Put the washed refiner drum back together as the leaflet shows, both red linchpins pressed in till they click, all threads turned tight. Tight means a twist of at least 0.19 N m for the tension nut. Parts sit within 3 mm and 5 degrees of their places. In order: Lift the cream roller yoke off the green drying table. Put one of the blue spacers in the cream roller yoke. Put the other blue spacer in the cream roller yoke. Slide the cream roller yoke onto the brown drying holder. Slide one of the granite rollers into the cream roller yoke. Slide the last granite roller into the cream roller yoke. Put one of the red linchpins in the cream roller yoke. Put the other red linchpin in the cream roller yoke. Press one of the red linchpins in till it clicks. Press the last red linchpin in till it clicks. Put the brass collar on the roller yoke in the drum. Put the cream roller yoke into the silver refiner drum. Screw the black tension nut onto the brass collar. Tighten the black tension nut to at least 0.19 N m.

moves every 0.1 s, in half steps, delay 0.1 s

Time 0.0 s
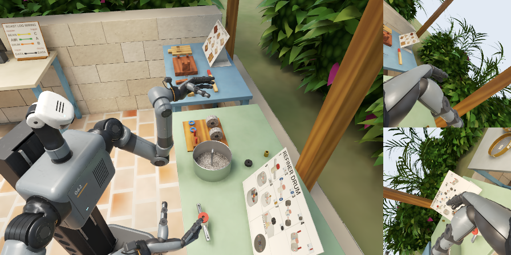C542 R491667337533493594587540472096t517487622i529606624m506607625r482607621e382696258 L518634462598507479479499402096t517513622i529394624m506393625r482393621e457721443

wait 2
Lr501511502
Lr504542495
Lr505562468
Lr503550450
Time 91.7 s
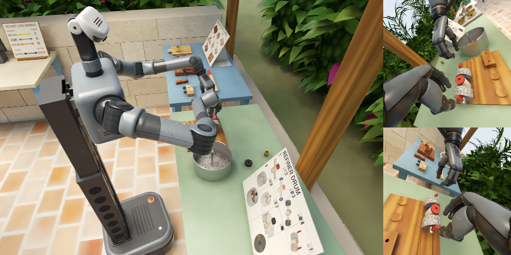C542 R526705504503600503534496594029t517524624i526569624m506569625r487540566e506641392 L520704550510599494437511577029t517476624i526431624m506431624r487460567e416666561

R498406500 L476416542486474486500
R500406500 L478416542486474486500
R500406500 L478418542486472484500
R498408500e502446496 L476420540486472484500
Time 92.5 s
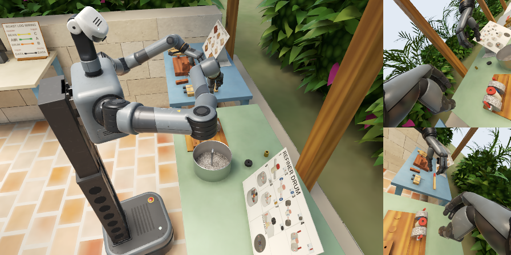C542 R526664505503600503534496594029t517524624i526569624m506569625r487540566e508620389 L510667567537592485418540541029t517476624i526431624m506431624r487460567e393664568

R500426500 L482434532490478488500
R500444500 L488452524492484490500
R500470500 L494474512
L498494504
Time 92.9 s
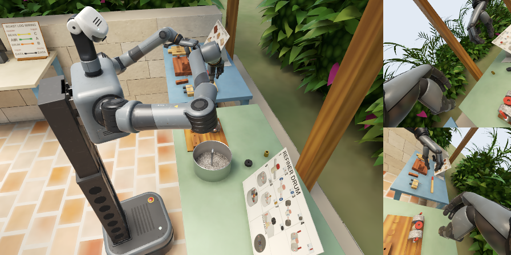C542 R526649505503600504534496594029t517524624i526569624m506569625r487540566e507613390 L507653573547587485417550526029t517476624i526431624m506431624r487460567e387663568

R502500500
hold
hold
hold
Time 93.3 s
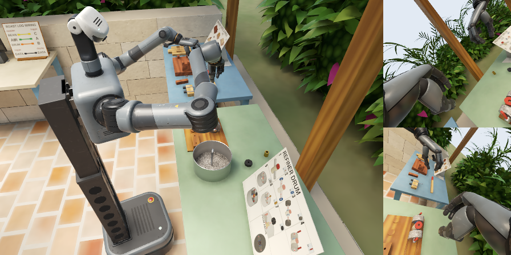C542 R526649505503600503534496594029t517524624i526569624m506569625r487540566e507613390 L507653573547587485417549526029t517476624i526431624m506431624r487460567e387663568

hold
L502502498
hold
hold
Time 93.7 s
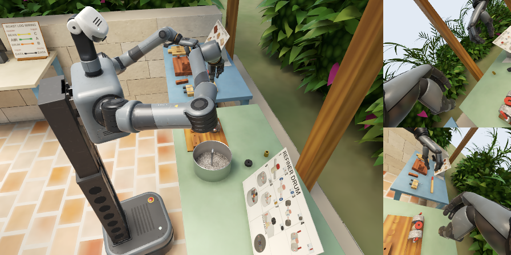C542 R526649505503600503534496594029t517524624i526569624m506569625r487540566e507613390 L507654573547587485417549526029t517476624i526431624m506431624r487460567e387663568

hold
hold
B500500495
B500500482
R502500498 B500500463
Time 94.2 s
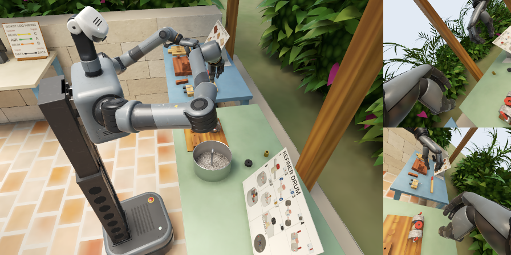C542 R526649504503600503535496594029t517524624i526569624m506569625r487540566e507613390 L508654573547587485417550527029t517476624i526431624m506431624r487460567e388663568

R504500494 L504498494 B500500447
R504500490 L506498492 B500500439
B500500439
B500500445
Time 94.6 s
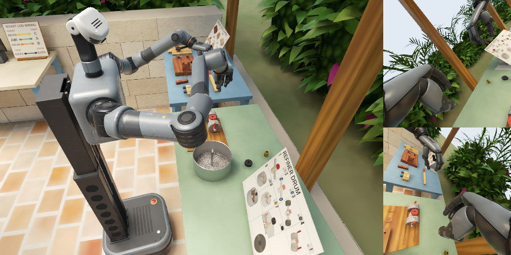C542 R534649481503600503550496587029t517524624i526569624m506569625r487540566e498613375 L527654552544587477423549540029t517476624i526431624m506431624r487460567e405663568

R496498503500500498500 B500500457
B500500475
R498500507
L498500507
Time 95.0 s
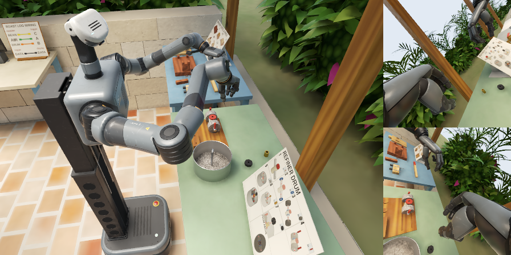C542 R537648465504600502559495580029t517524624i526569624m506569625r487540566e487613361 L538653536541587473428549548029t517476624i526431624m506431624r487460567e422663565

hold
hold
hold
R499500498 L499500496
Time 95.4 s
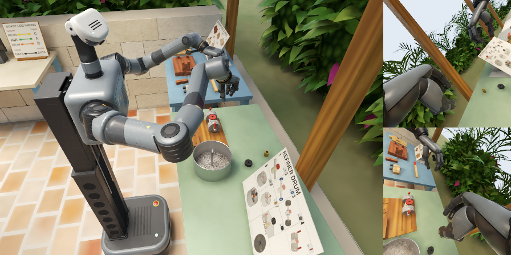C542 R537649466504600502559496581029t517524624i526569624m506569625r487540566e487613361 L538653538541587473427549548029t517476624i526431624m506431624r487460567e421663566

hold
hold
hold
hold
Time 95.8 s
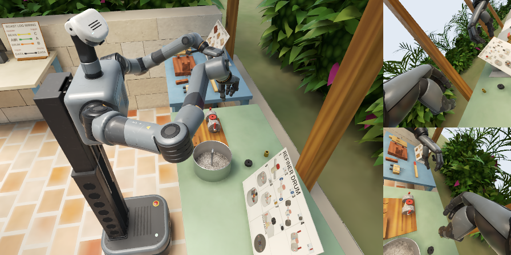C542 R537649466504600502559496581029t517524624i526569624m506569625r487540566e488613362 L538654538541587473427549548029t517476624i526431624m506431624r487460567e421663565

R499506498e500506500 L500506500e500506500
R499516498e500516500 L499516498e500516500
R500526500e500526500 L499526498e500526500
R500534500e500534500 L500534500e500534500
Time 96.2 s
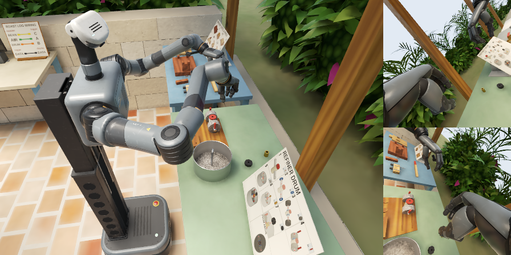C542 R537651466505600502559496581029t517524624i526569624m506569625r487540566e487615361 L537656537541587473427549548029t517476624i526431624m506431624r487460567e421665565

R500542500e500540500 L501540502e500540500
R500548500e500546500 L500548500e498544499
R500550500e500544500 L500550500e498544499
R500544500e500542500 L500544500e500542500
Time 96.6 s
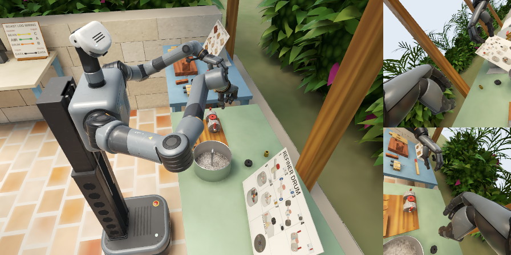C542 R537661466504600502559496581029t517524624i526569624m506569625r487540566e487623361 L538666538541587473427549548029t517476624i526431624m506431624r487460567e421673565

R500542500e500542500 L500542500e500542500
R500540500e500542500 L500540500e500542500
R500542500e500542500 L500540500e500542500
R500542500e500542500 L500540500e500542500
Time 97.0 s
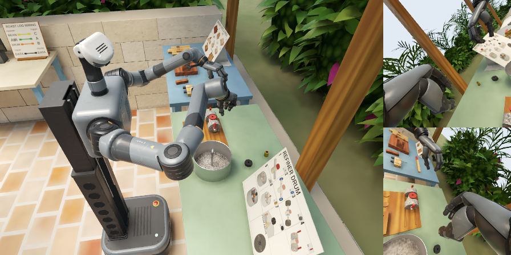C542 R537671466504600502559496581029t517524624i526569624m506569625r487540566e488633361 L538676538541587473427549548029t517476624i526431624m506431624r487460567e421683565

R500540500e500542500 L499540498e500542500
R499540498e500542500 L499540498e500542500
R499542498e500542500 L500542500e500542500
R498540501e500542500 L500540500e500542500
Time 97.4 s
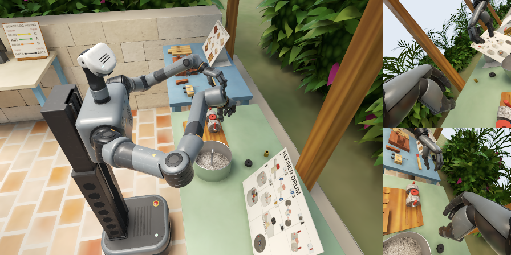C542 R537680466504600502559496581029t517524624i526569624m506569625r487540566e488642361 L538685537541587473427549548029t517476624i526431624m506431624r487460567e421692565

R498540501e500540500 L500540500e500542500
R500542500e500540500 L500540500e500542500
R500542500e500542500 L498542501e500542500
R500540500e500542500 L500540500e500540500
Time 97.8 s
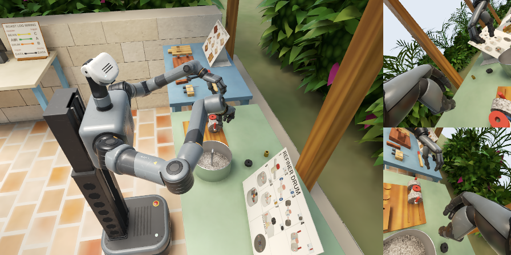C542 R537689466504600502559496581029t517524624i526569624m506569625r487540566e487651361 L538694538541587473427549548029t517476624i526431624m506431624r487460567e421702565

R500540500e500540500 L500540500e500540500
R500540500e500540500 L500540500e500540500
R500538500e500540500 L500538500e500540500
R500540500e500540500 L500540500e500540500
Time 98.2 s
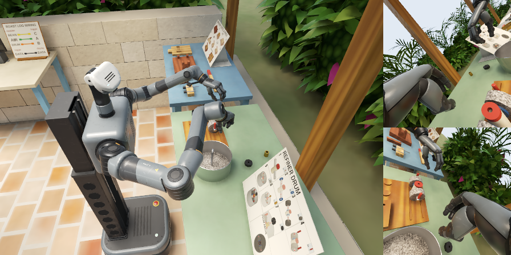C542 R537698466504600502559496581029t517524624i526569624m506569625r487540566e488661361 L538703538541587473427549548029t517476624i526431624m506431624r487460567e421711565

R499540498e500540500 L500540500e500540500
R499538498e500540500 L499540498e500540500
R500536500e500538500 L499536498e500538500
R500530500e501534502 L498530501e501534502
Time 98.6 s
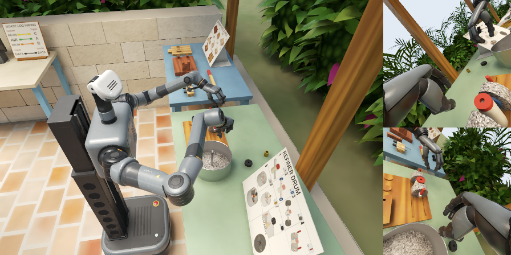C542 R537707466504600502559496581029t517524624i526569624m506569625r487540566e487670361 L538712537541587473427549548029t517476624i526431624m506431624r487460567e421720565

R498522501e501528502 L498520501e503530503
R498512501e501518502 L500512500
hold
hold
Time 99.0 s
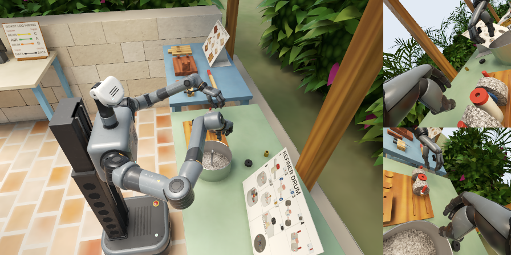C542 R537711466504600502559496581029t517524624i526569624m506569625r487540566e487676362 L538716538541587473427550548029t517476624i526431624m506431624r487460567e421726566

hold
R500502500
hold
R510504499t500496500i500504501m500504500 L498500499501496502500t500504499i500495500m500495500
R532512504501502498500t500494500i501506501m500506500 L494500493502490508500t500510499i501490500m500490500
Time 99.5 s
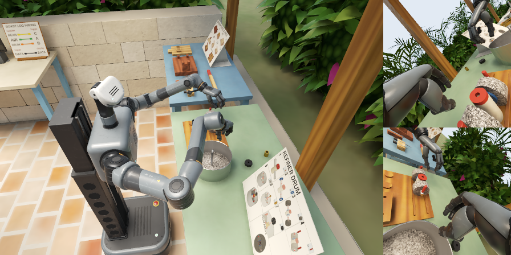C542 R537711466504600502559496581029t517524624i526569624m506569625r487540566e488676362 L538716538541587473427549548029t517476624i526431624m506431624r487460567e421726565

R556520507503504497500 L492502488504482513500t500515500i501485500m500485500
R575528510505506496500 L491502484505476517500t500512500i501488500m500488500
R586532511507506496500 L491502482505472519500
R589532508507508494500e516518537 L488502480505470519500t500503500
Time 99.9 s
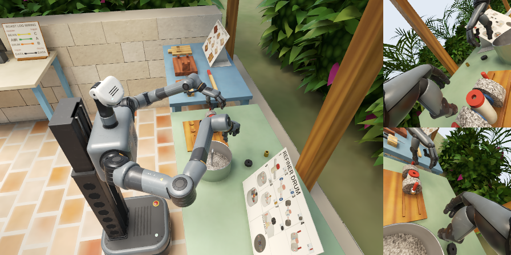C542 R548715468506600504561493579040t517519624i526575625m506575625r487540566e490679366 L536717536536591480417541539056t517490623i527417625m506416624r487460567e420723567

R590532504506510492500 L488502480505472519500
R589532500508510492500 L488504480503472520500
R588534494512512490500 L488502480504470522500
R588536488513514488500 L491504482506472521500
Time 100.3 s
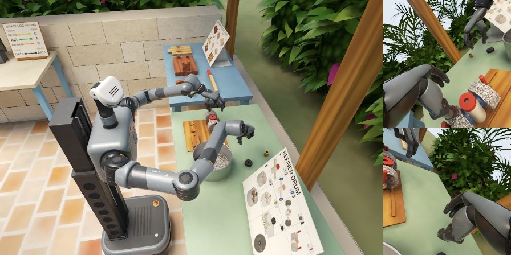C542 R568722470510599509565487574040t517518624i526575625m506575625r487540566e494684375 L533718532525596490406526520062t517493623i527414624m506414624r487460567e422718569

R589536484513514488500 L491502482506472521500
R586536480513516488500 L489502482506472521500
R580532480513516486500 L489504484505474519500
R566526482511514489500e504522530 L492504486504478515500
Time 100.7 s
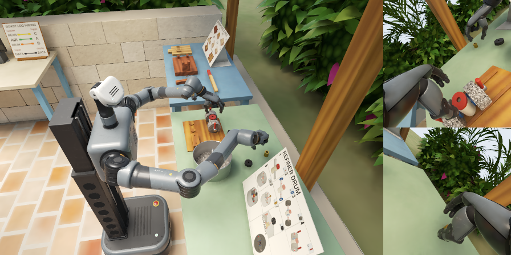C542 R588730467519597517571475565040t517518624i526575625m506575625r487540566e495691382 L530718528510599498401510498062t517493623i527414624m506414624r487460567e429714569

R544518488508510492500e502514522 L495502489503486510500
R521508494e501508512 L496500495501494504500
Re498500501
hold
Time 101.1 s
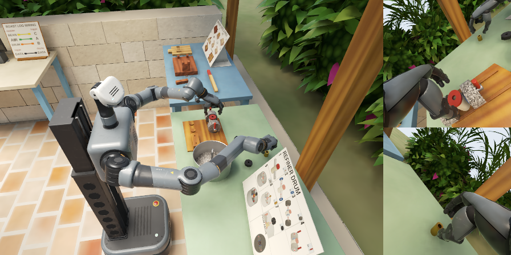C542 R598735465525595520574467558040t517518624i526575625m506575625r487540566e496695387 L529719526502600501401502487062t517493623i527414624m506414624r487460567e434712567

hold
hold
hold
R502500501502500499500
hold
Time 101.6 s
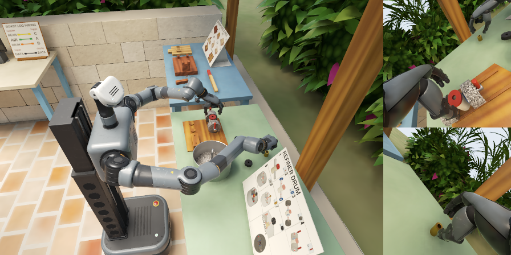C542 R598734465526594520574467558040t517518624i526575625m506575625r487540566e496694387 L529719526502600501401502487062t517493623i527414624m506414624r487460567e434712567

R501500502
hold
hold
R500510500 L500514500501500502500
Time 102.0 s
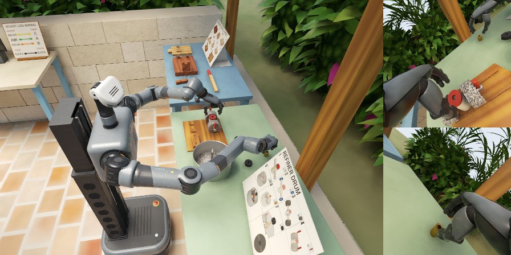C542 R599735465526594521574466558040t517518624i526575625m506575625r487540566e496695388 L529719526502600501401502487062t517493623i527414624m506414624r487460567e434712567

R502524499 L501528498
R504534501498500501500 L501538498
R505536503 L502540499
R503530503 L500536500
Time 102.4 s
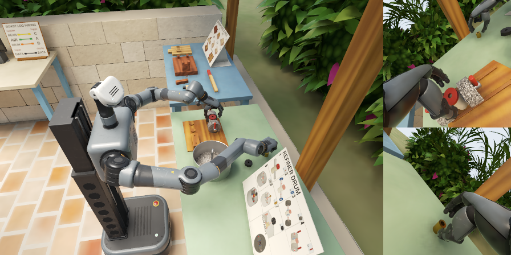C542 R599740465526594521574467558040t517518624i526575625m506575625r487540566e496697389 L529726526501600501401501487062t517493623i527414624m506414624r487460567e433714567

R501520502 L500524500
R500510500 L498512499
hold
L500500500
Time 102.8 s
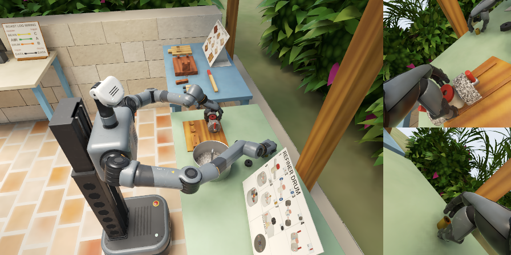C542 R599744466526594520574467558040t517518624i526575625m506575625r487540566e495699391 L529730526501600501401502487062t517493623i527414624m506414624r487460567e431716567

L500500500
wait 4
Rt500508500i499493500m500495500 Lt500494500i499506500m500505500
hold
Rt500507499i499493499m500495500 Lt500494500i499505500m500505500
Rt500506499i499493499m500495500 Lt500496500i500505500m500505500
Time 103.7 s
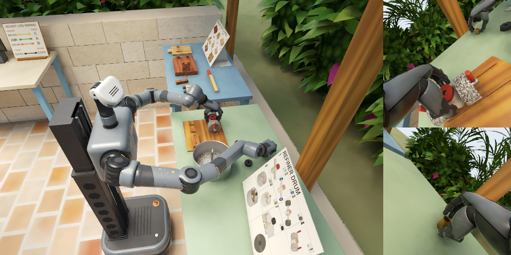C542 R599744466526594520574467558030t517524624i526570625m506572625r487540566e495699391 L529730526501600501401502487054t517489623i527419624m506418624r487460567e431716567

Rt500504500i499494500m500495500 Lt500496500i500505500m500505500
Rm500495500 Lt500496500i500505500m500505500
Rt500497500i500501500m500495500 Lt500496500i500505500m500505500
Rm500495500 Lt500496500i500505500m500505500
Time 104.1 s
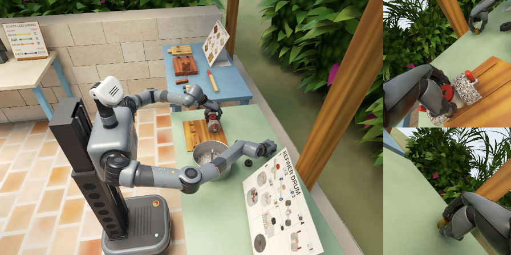C542 R599744466526594520574467558021t517528624i525564625m506566625r487540566e495699391 L529730526501600501401502487043t517484623i526425624m506424624r487460567e431716567

Rt500502499i500497499m500500499 Lt500501500i500504500m500505500
Rt500511498i499493499m500498498r500500499 Lt500495500i500502500m500502500
Rt501516497i499491498m500495498r500500497 Lt501481497i499507499m500506498r500500498
Rt501512497i499494498 Lt503468492i499513497m500511496r500500497
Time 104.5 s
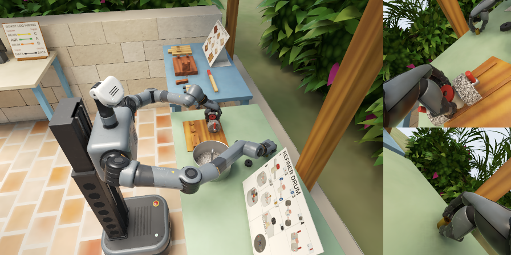C542 R600744466526594520574467558019t517528623i525563625m506563624r487540566e495699391 L529730526502600501401502487039t517484624i526428625m506428625r487460567e431716567

R500492500t502512497i499493498m500494498r500500497 L500492500t503467490i499516496m500515495r500500497
R500476500t502513497r500500497 L500474500t503466489i498519495m500518494r500500497
R500458500r500500497 L500454500r500500497
R498444499r500500497 L500432500r500500497
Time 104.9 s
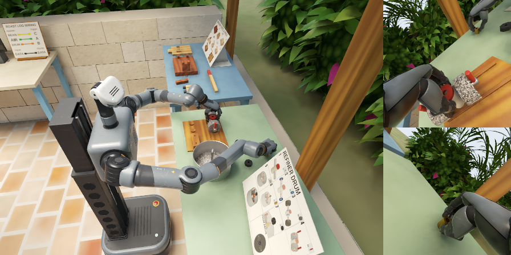C542 R600742466526594520574467558016t517529623i525561625m506562624r487540562e495698391 L529729526500600501401500487035t517479624i526428625m506428625r487460563e432715567

R483434490t502514496i499493498m500494498r500500497 L497414497r500500497
R466436476t502516495i499492497m500493497 L496414493
R450442462t502518494i499491497m500492497r500501498e488476420 L497424474r500499498
R433454452i499490497e478478404 L495436445500504500500
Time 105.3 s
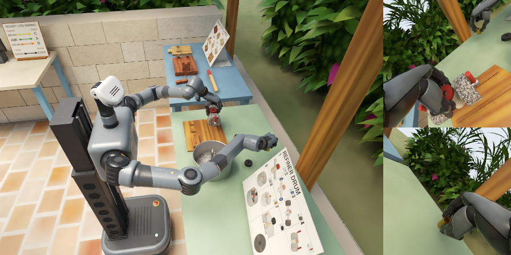C542 R597729464526594520574467558016t517530624i525561625m506562624r487540559e495693384 L529715526501600501401501487035t516480624i526429625m506428625r487460559e437710567

R423462447r500501499e469482403 L490450420500508500500
R420464443r500501499e462480407 L488464404502510499500t505466488r500499499
R418464444 L488476397500510500500
R419464446 L490478395500510500500
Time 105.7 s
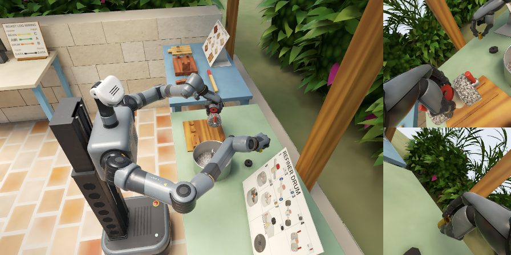C542 R582720453527594521574466558015t516530623i525561625m506562624r487542557e489689362 L528706510501600501400501492035t516480624i526429625m506428625r487459558e448707562

R421462447 L490474395500510500500r500499499e554472462
R421464447 L488472397500510500500e549460466
R426466452 L486470398500512500500e549450461
R440474463 L486470398501512502500e546452458
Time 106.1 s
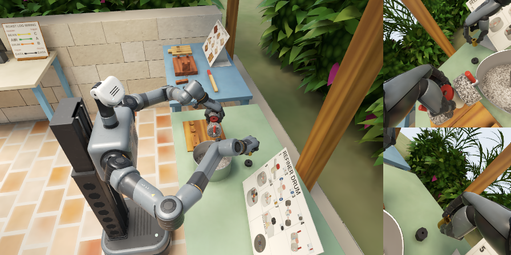C542 R565712440527594521574466558015t516530623i525561625m506562624r487542557e477683346 L527703487501600501400501499035t516480624i526429625m506428625r486457557e460702553

R460484476 L489466399498512501500e549456445
R483492490499500502500 L491462399498512501500e546452442
R495500497 L491464401500512500500e542442441
L492462403500512500500e536450436
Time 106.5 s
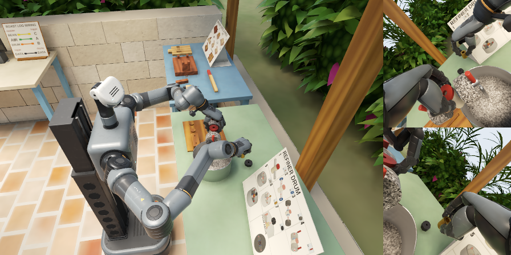C542 R556709435526594520575467558015t516530623i525561625m506562624r487542557e470680339 L525698465499600501400499508035t516480624i526429625m506428625r486457557e471692542

L489478422500510500500e527474447
L490500455
L496508485498502499500
R499498502 L498502501
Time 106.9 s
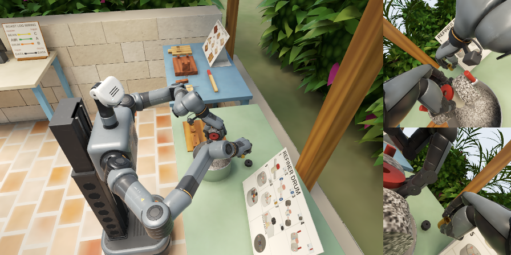C542 R557709434525595520575468558015t516530623i525561625m506562624r487542557e470679339 L524695448499600502401498515035t517479624i526429625m506428625r486457557e477685531

L499494504
L497490503
L496490499
hold
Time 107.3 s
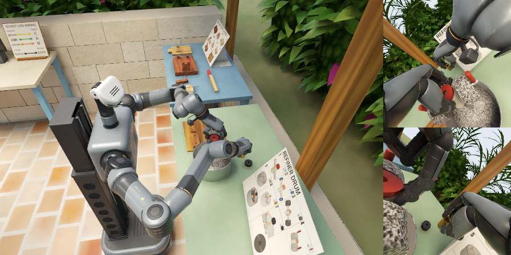C542 R557709435525595520575468558015t516530623i525561625m506562624r487542557e470679339 L524697448499600501401499515035t517479624i526429625m506428625r486457557e477687531

hold
R494496500
L496488501
R496496499
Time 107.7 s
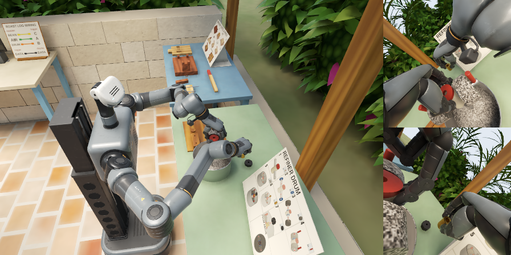C542 R557709434525595520575468558015t516530623i525561625m506562624r487542557e470679339 L524697448499600501401499515035t517479624i526429625m506428625r486457557e477687531

hold
Rt503518494m500493497r500501500
hold
L494494500501500498500
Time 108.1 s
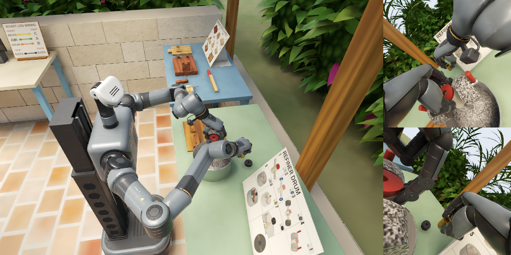C542 R556709434525595520575468558015t516530623i525561625m506562624r487542557e470679339 L524696448499600501401499515035t517479624i526429625m506428625r486457557e477687531

L491496498503500495500
L493500498
L496504499
L498512499
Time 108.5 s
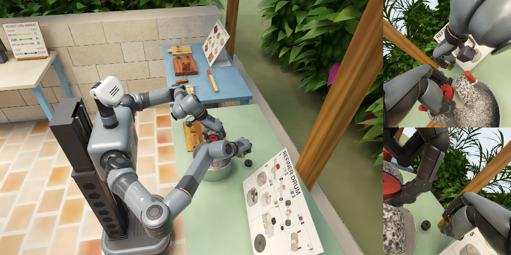C542 R556708434525595520575468558015t517530623i525561625m506562624r486543557e470679339 L524698448501600502401501515035t517479624i526429625m506428625r486457557e477687532

L498514501
L496514501
L496514501
L496512499
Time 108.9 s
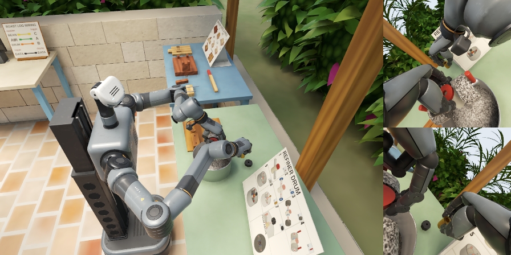C542 R557709434525595520575468558015t517530623i525561625m506562624r486543557e470679339 L524703448501600502401501515035t517479624i526429625m506428625r486457557e476690532

L498506499
L498498499
hold
hold
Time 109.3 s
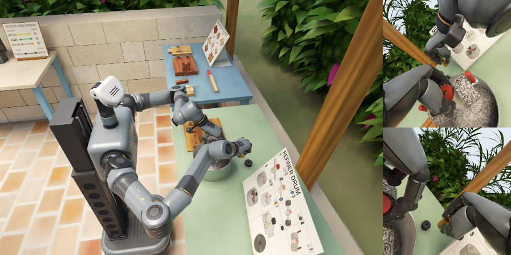C542 R556709434525595520575468558015t517530623i525561625m506562624r486543557e470679339 L524706448501600502401501515035t517479624i526429625m506428625r486457557e476692533

L496506501
L496524501
L496540501
L498546499
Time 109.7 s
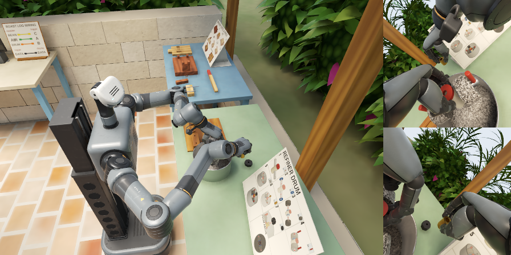C542 R556709434525595520575468558015t517530623i525561625m506562624r486543557e470679339 L524710448501600502401501515035t517479624i526429625m506428625r486457557e475693534

L498550499
L496548499t505466489m500518492
L496540499e493518510
L496530499e495512505
